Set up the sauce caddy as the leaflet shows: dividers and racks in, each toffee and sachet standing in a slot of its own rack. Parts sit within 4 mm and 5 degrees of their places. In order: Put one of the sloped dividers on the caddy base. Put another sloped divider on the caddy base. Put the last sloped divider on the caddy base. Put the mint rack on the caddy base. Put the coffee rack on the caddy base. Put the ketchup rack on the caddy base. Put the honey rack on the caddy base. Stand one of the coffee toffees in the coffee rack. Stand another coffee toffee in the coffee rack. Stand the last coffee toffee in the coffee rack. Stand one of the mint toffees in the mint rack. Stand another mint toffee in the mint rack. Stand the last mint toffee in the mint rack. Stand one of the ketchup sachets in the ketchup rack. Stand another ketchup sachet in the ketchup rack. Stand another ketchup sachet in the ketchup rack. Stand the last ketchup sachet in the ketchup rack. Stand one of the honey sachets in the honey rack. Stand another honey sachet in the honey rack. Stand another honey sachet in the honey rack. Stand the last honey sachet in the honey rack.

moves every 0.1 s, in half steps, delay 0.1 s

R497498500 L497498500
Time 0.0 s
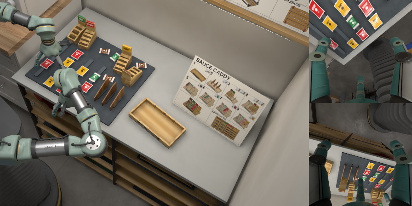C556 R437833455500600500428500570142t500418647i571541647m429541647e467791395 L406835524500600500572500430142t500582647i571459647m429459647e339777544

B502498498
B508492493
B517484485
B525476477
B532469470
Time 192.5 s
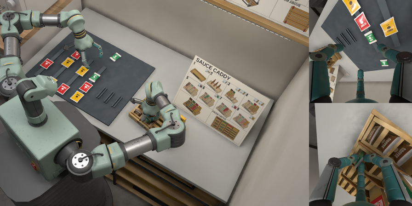C556 R524876474496600496568505573013t500484647i512509646m489508645e542795411 L448847541526594480424533556090t500553647i546473647m454474647e363792542

R500498497500516500500
R500498497500516500500t500505498i497497498m502497499
R500496497500512500500t500502500i499499500m501499500
R500492497t500499500i501500500m499500500
Rt500498500i502501500m498501500
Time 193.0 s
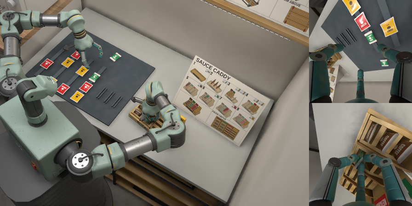C556 R524876474496600496575506566015t500483648i513509646m489508646e542796411 L448847541526594480424533556090t500553647i546473647m454474647e363792542

Rt500497500i503502500m497502500
hold
Rt500498499m498501500
Ri501500500m498500500
R500498497t500500499
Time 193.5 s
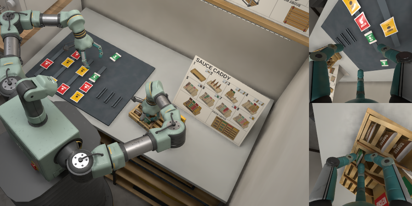C556 R524875474496600496575506566021t500480647i516511646m486510646e542795410 L448847541526594480424533556090t500553647i546473647m454474647e363792542

Rm498500501
Ri501499501
hold
R500498497m499500500
hold
hold
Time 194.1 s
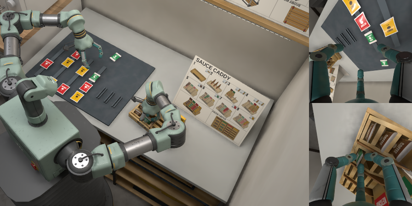C556 R524875474496600496575506566023t500480647i517510647m484510646e542795410 L448847541526594480424533556090t500553647i546473647m454474647e363792542

R500500497500494500500
R499500496500488500500
R498500497502482499500
R498500497502482499500t500504500i496498500m503498501
Rt500505500i495497500
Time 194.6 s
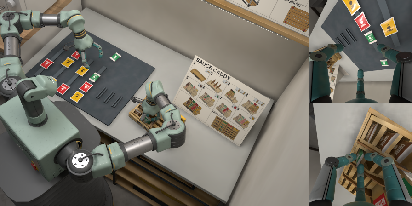C556 R524875474496600496571505571023t500480647i517509647m483510646e542795411 L448847541526594480424533556090t500553647i546473647m454474647e363792542

R499498496500494500500t500505500i495497500m504497500
Rt500505500i496498500m505497500
R500498497500502500500t500503499i496498498m505497498
R500498497500508500500t500505497i494496496m506496496
R500498497500514500500
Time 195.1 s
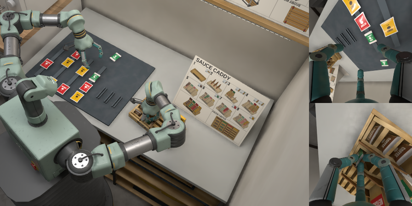C556 R524875474497600496568505573012t500485647i511507647m488508647e542795411 L448847541526594480424533556090t500553647i546473647m454474647e363792542

R500498497500516500500t500506497i494495497m506496497
R500498497500516500500t500505499i496497499m503497499
R500496497500512500500t500502500i500499500m500499500
R499494496t500499500i502501500m498500500
Rt500497499i504502500m496501500
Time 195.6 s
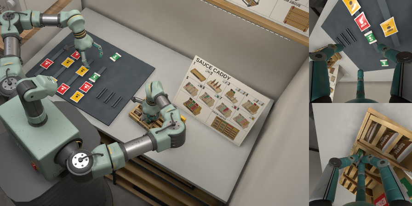C556 R524875474496600496575505566008t500486647i508507646m492508645e542795410 L448847541526594480424533556090t500553647i546473647m454474647e363792542

Rt500496499i505502500m495501500
Rt500496500m495502501
R499496498i504502501m496501501
Ri504501501m497501501
Rm497501501
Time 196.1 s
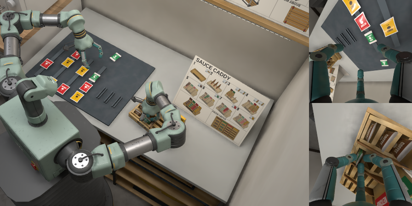C556 R524875474496600496575505566019t500481647i514509646m486509646e542795410 L448847541526594480424533556090t500553647i546473647m454474647e363792542

hold
hold
R500472497m499500500
R499450496500502500500
R501430492500512500500
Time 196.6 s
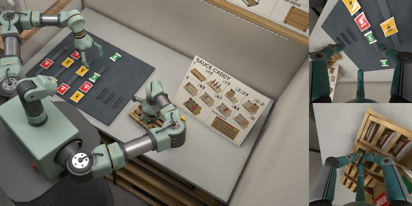C556 R524872474496600496575505566022t500480647i516509646m483510646e542793410 L448847541526594480424533556090t500553647i546473647m454474647e363792542

R499426486500528500500
R500434474499560498500
R500444464498588497500
R501454456496610495500e515496461
R500456452496622495500
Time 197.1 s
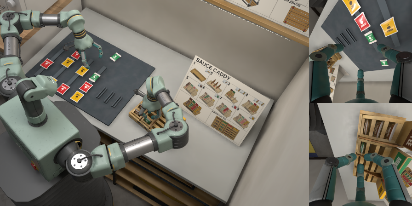C556 R524860470496600497595504531022t500480647i516509646m483510646e544787404 L448847541526594480424533556090t500553647i546473647m454474647e363792542

R499458450496628495500
R501458449496630495500
R499458450498630497500
R501458449498630497500
R501458449498630497500
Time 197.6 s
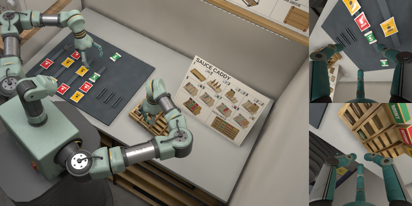C556 R524853461497600498586502448022t500480647i516509646m483510646e547787395 L448847541526594480424533556090t500553647i546473647m454474647e363792542

R501458449498630497500
R499458450498630497500
R499458450498630497500
R499458450498630497500
R499458450498630497500
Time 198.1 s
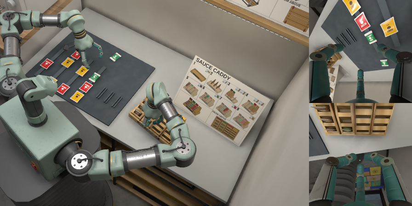C556 R524845451498600499516499401022t500480647i516509646m483510646e548787385 L448847541526594480424533556090t500553647i546473647m454474647e363792542

R499458450498630497500
R501458449498630497500
R499458450499630498500e503510465
R499458450499630498500e503512465
R499458450499630498500
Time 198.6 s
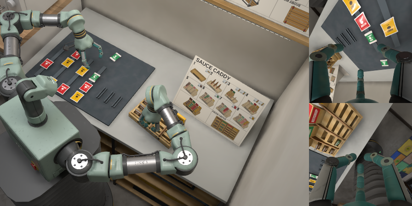C556 R524838443499600500441499419022t500480647i516509646m483510646e549787378 L448847541526594480424533556090t500553647i546473647m454474647e363792542

R499460450499630498500
R499458450499630498500
R499458450500630500500
R499460450500626500500
R500462454500618500500
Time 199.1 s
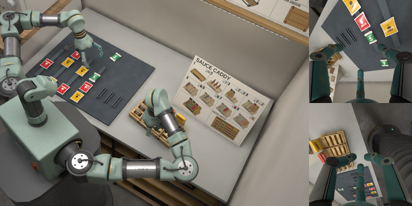C556 R524829433500600500400500501022t500480647i516509646m483510646e549789370 L448847541526594480424533556090t500553647i546473647m454474647e363792542

R500472464500592500500
R499480476500562500500
R499488486500534500500
hold
R499496496
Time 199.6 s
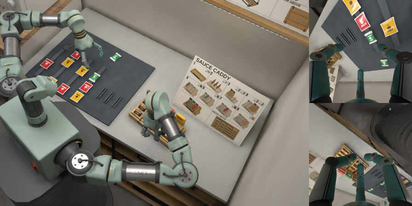C556 R524826428500600501410500543022t500480647i516509646m483510646e549789366 L448847541526594480424533556090t500553647i546473647m454474647e363792542

hold
hold
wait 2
B500501501
B499509507
B497522518
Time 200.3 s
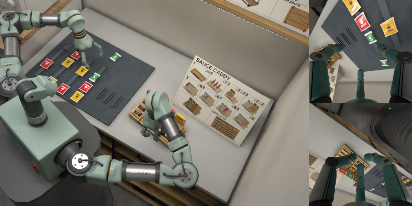C556 R524826429500600501410499543022t500480647i516509646m483510646e548789368 L447846541526595480423532555090t500553647i546473647m454474647e361792542

B494537530
B492547538
B491552542
B491550540
B493541533
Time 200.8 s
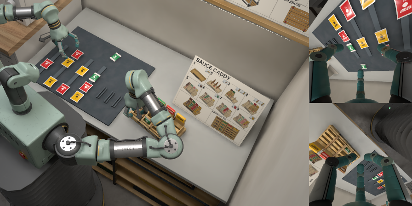C556 R498825458500600500405500531022t500480647i516509646m483510646e533789399 L408847559529594483417533544090t500553647i546473647m454474647e324792548

B495527522
hold
hold
hold
hold
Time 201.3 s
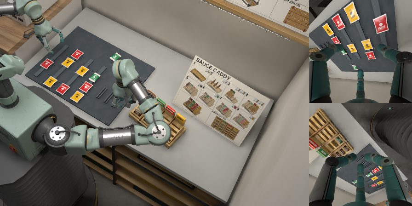C556 R494826463499600501404499528022t500480647i516509646m483510646e527790406 L399846561529595485415532542090t500553647i546473647m454474647e314792549

hold
hold
hold
hold
hold
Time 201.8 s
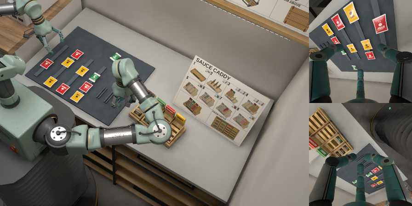C556 R492825465500600501404500527022t500480647i516509646m483510646e527789408 L397847562529594485415533541090t500553647i546473647m454474647e313792548

L517504489512510499500t500495500i496502500m504502500
L531512481523520497500t500488500i490506500m510506500
L559528465544540499500t500488500i490506500m510506500
L583538451563556499500t500498500i498501500m502501500
L603548440576570504500t500493499i491505498m509505498
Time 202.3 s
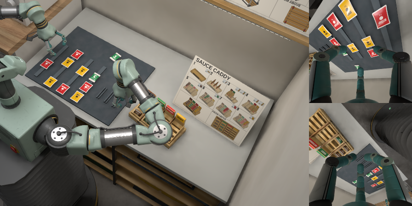C556 R492825464500600501404500527022t500480647i516509646m483510646e527789408 L405850559528596498424524560070t500542647i537478647m462479647e318792550

L615550436583576509500t500497500i497502500m503502500
L618552434585576518500t500493499i491505498m509505498
L618552434585576525500t500485497i482511495m518510495e704478525
L618552434586574532500t500501500i501500500m500499500
L617552435583570539500m495497502e767462476
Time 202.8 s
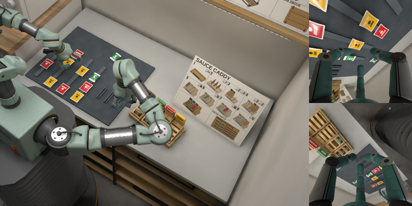C556 R492826464500600501404500527022t500480647i516509646m483510646e527789408 L425860548526591533460480589043t500531645i525486644m475486644e341792555

L612550439579564543500i510494503e780450440
L606546444574556546500t500503501e781448402
L589538451564546544500e743460386
L571530461552536538500
L548518473535524526500
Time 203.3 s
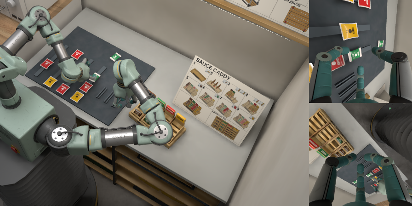C556 R493826464500600501404500527022t500480647i516509646m483510646e527789408 L446870537522571567510430571061t500539647i533481647m467481647e400782539

L526510485519514515500
hold
L500500497
hold
hold
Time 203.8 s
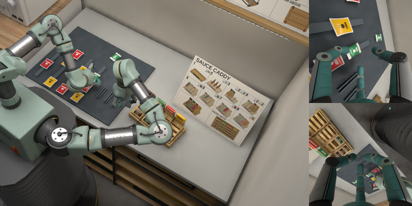C556 R492825464500600501404500527022t500480647i516509646m483510646e527789408 L450872536521567571519425564061t500539647i533481647m467481647e408782533

hold
hold
hold
L494498502
L492500503
hold
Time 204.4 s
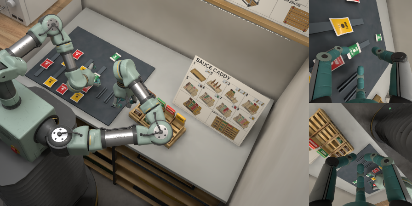C556 R493826464500600501404500527022t500480647i516509646m483510646e527789408 L450872536521567571519425564061t500539647i533481647m467481647e408782533

hold
hold
L499506506
L500516513
L502532522e501524504
L504544528500498500500e506528501
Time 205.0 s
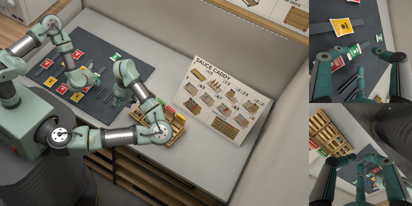C556 R493826464500600501404500527022t500480647i516509646m483510646e527789408 L450874537521567571519425564061t500539647i533481647m467481647e407784534

L504544528e506526501
L504540525t500496500i496502500m504502500e506528498
L502530516t500488500i489506500m510506500e503522500
L499520508t500488500m510506500e503516498
R496496501501498502500 Lt500496499i495503499m505503499
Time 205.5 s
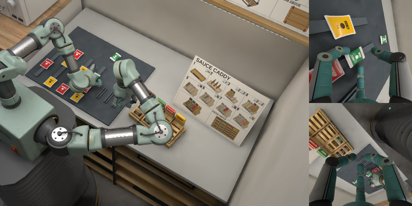C556 R493826464500600501404500527022t500480647i516509646m483510646e527789408 L451882542521567572519425564048t500532647i528484647m472484647e409789533

R496500505504496505500t500497500i503502500m497501500 L497504500t500491497i487507495m513508495
R502504519513486517500 Lt500485493i478512489m522512489
R507514535524474532500 Lt500480492i473514486m527514486
R512522551538462546500m499501500 Lt500487494
R513530563550454555500 Lt500498499i478506490m523504490
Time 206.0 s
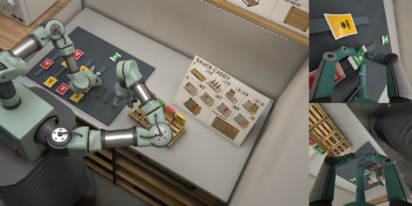C556 R493827468489599508403488519028t500477647i519511646m481511646e528796404 L451883542521567572519426564025t500512640i524494644m475496644e409789533

R515532569560450558500 Lt500516508i500495503m500495503
R515534575568450559500 L497496500t500516508i500494503m500493503
R516536576574454556500 L497488500i500493503m501492503
R516536576577458554500 L497476500i497494501m503493501
R515536572578466548500 L500458497497504500500i495494500m505493500
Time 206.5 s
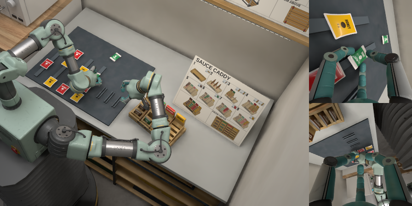C556 R495833482447578534415453474029t500477647i519511646m481511646e526815397 L451882542521567572519426564038t500525646i526489648m474490648e409788533

R513532566573472542500 L504442492492508499500i494495499m506493499
R510524548556482530500 L513436485479522499500m507495498
R503514530536490517500 L525438473465538497500i494499498m508498498
R498506514519496508500 L533442464454552493500i493501498m508501498e392458560
L540446457449560489500i492502497m508503498
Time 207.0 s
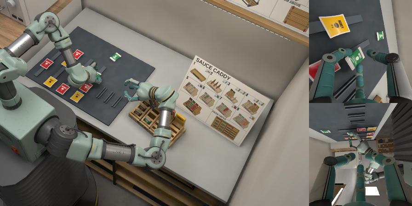C556 R497838493426546549433453443029t500477647i519511646m481511646e522828398 L454873539529575560527433570042t500525646i526483648m475482648e398779540

L543448454446566486500i491503497m509504497
L546452452445568484500i491504497m509504497
L544454453448568482500i491504497m510504497e411504536
L544456456450564478500i490504496m511504496e431506525
R499496498 L542458460454558477500i489504496m511504496e448516520
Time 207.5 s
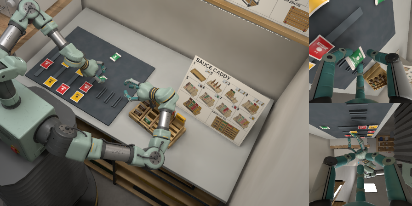C556 R497838494425544549434453441029t500477647i519511646m481511646e522828398 L463864529551585514554456572040t500525646i525485647m475485648e378777549

L539464465460550478500m512504496e459536519
L535468470464546477500i488503496m512504496e471558518
L534470471467542477500e473586518
L534468469466544476500i487503496m513503496e473624518
L536468465465546474500e482650509
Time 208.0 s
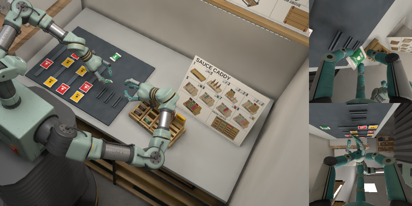C556 R497838494425544549434453441029t500477647i519511646m481511646e522828398 L470858521559576474571465561038t500525646i525487647m475487647e372787552

L538466461460552471500i486503496m514503496e504662495
L540462457455556464500
L544460453451558460500i485503496m515502495
L548460450447558455500m516502495
L549460449449556454500i485503496
